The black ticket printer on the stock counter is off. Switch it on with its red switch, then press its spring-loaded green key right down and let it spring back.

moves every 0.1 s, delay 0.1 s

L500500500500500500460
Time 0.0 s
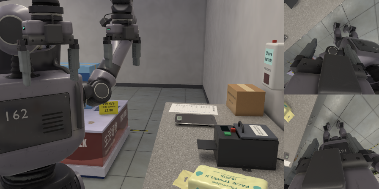C512 R451524398499600501419500441094e381484394 L485523469501600500419500441094e486494535

L507503501500499499460e507504501
L518507503499496498460e514510504
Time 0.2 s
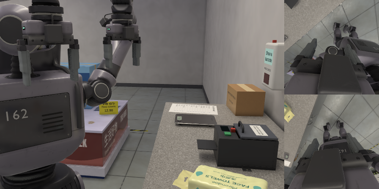C512 R451524398499600501419500441094e381484394 L486523469501600500419501441094e486494535

L532512505498493497500e517516507
L543516507497491496460e517519510
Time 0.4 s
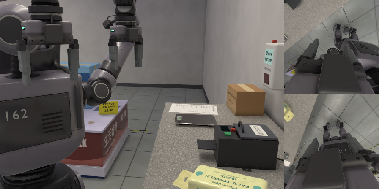C512 R451524397499600501419500441094e381484394 L490525470502600499421501438069e489496536

L549519508497490495460
L552520509497489494460
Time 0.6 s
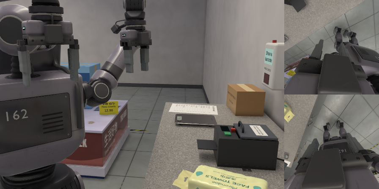C512 R451524398499600501419500441094e381484394 L500528471505600497426502433054e492500538

L553520509497489494460e513520509
L553520509497489494460e509518508
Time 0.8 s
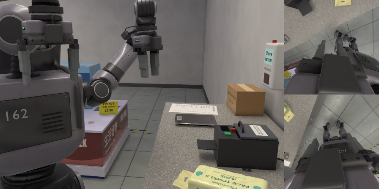C512 R451524398499600501419500441094e381484394 L510532473509599495431503428026e496505540

L552520510497489494500e510518507
L553520510498489494500e513520505
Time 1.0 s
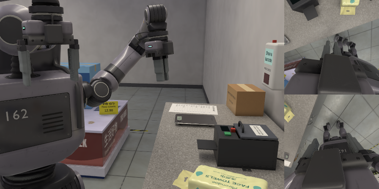C512 R451524397499600501419500441094e381484394 L521537474513599494437503422014e498509542

L553519510497489494500e513519503
L553520510497489494500
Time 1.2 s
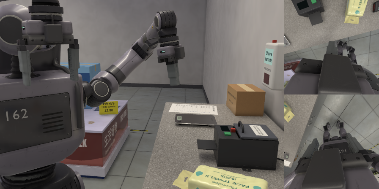C512 R451524398499600501419500441094e381484394 L532541476517598493443504418000e501513543

L553519510497489494500
L553520510498489494500
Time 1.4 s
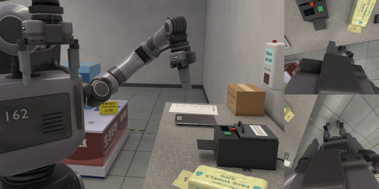C512 R451524398499600501419500441094e381484394 L543545477522597492450504414000e504517543

L552520509498489494500
L552521509497489493500
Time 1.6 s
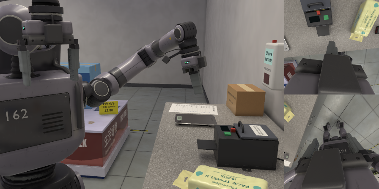C512 R451524398499600501419500441094e381484394 L553549479526596492457504410000e506520543

L551523509497489493500
L550526509497489494500
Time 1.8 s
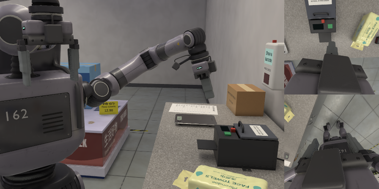C512 R451524397499600501419500441094e381484394 L564553481530595491464503407000e508523542

L545527507497489494500
L539527505497490494500
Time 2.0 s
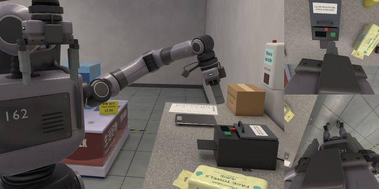C512 R451524398499600500419500441094e381484394 L574559482534594492471502404000e511525541

L528524503498491494500
L519519501498493495500
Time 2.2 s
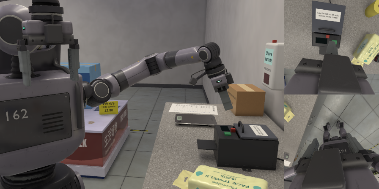C512 R451524398499600500419500441094e381484394 L581564483538592492478501402000e513528540

L510511500499495497500
L504504500
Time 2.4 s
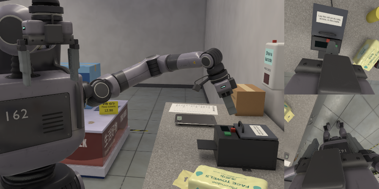C512 R451524398499600500419500441094e381484394 L584568483541591493483500402000e514530539

hold
hold
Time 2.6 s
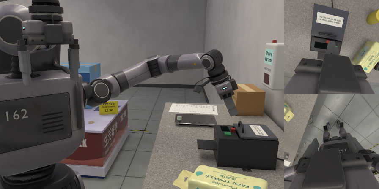C512 R451524397499600500419500441094e381484394 L585568482542591494484500401000e515530539

L501507498
L502515495
L502523494500501500500
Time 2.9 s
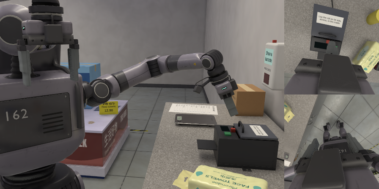C512 R451524398499600500419500441094e381484394 L585569482542591494484500401000e515531539

L502525495
L502524497
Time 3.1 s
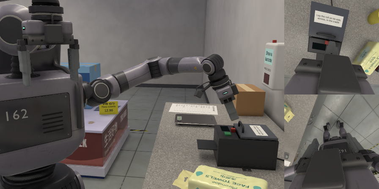C512 R451524398499600500419500441094e381484394 L585572481542591493484500401000e516532539

L502520498
L502515500
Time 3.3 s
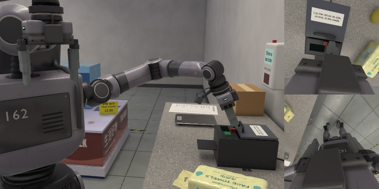C512 R451524398499600500419500441094e381484394 L586578480542591493483500401000e516534538

L502510502
L502505505
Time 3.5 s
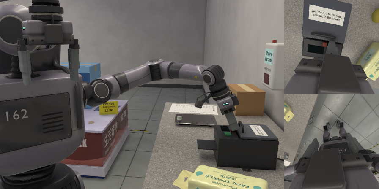C512 R451524398499600500419500441094e381484394 L586582480542591493483500401000e516534538

L502501507
L501499509
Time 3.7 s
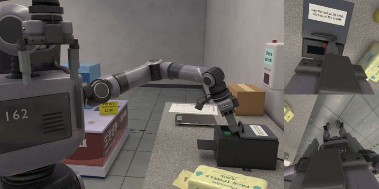C512 R451524398499600500419500441094e381484394 L587584480542591493483500401000e516534539

L502499511
L502499512
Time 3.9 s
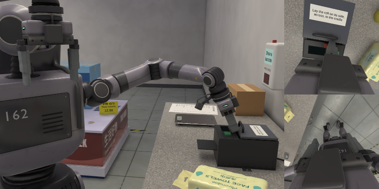C512 R451524397499600501419500441094e381484394 L587584481541591492483500402000e515533539

L501499509
hold
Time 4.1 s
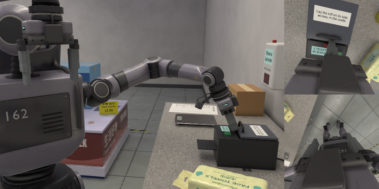C512 R451524398499600500419500441094e381484394 L587584484541591492483499401000e514532540

hold
hold
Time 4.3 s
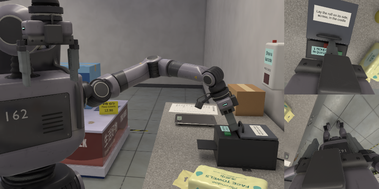C512 R451524397499600501419500441094e381484394 L587584484541591492482499402000e514531540

hold
L499497501
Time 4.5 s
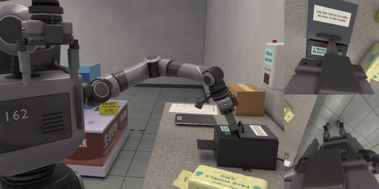C512 R451524397499600501419500441094e381484394 L587584484541591491482499402000e514531540

L498494497
L494489493
